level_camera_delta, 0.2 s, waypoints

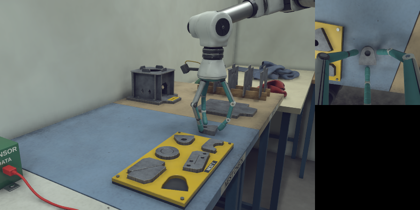R 158 302 805, 0 100 0, 78 0 63, 54, tips 0 -34 199, 29 17 200, -29 16 200. Base. Camera 1185, 0 28 96, 100 0 0

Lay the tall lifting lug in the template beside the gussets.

R500505500500500500499t500500500i500500500m500500500 B500500500
